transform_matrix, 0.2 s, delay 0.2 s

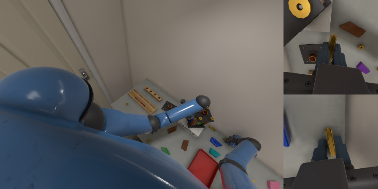R 560 -524 19, 27 -5 -96, 95 -15 28, 21. L 497 -127 197, 0 0 -100, -94 35 0, 11. Base. Camera 92 36 891, 48 28 -83, 51 -86 0
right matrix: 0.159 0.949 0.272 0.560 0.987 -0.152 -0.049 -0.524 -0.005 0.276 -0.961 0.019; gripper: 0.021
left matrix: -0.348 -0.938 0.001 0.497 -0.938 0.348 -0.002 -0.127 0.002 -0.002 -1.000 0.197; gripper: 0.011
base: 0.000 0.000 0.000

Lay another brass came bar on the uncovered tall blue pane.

right matrix: 0.159 0.949 0.272 0.560 0.987 -0.152 -0.049 -0.524 -0.005 0.276 -0.961 0.024; gripper: 0.000
left matrix: -0.348 -0.938 0.001 0.494 -0.938 0.348 -0.002 -0.124 0.002 -0.002 -1.000 0.198; gripper: 0.000
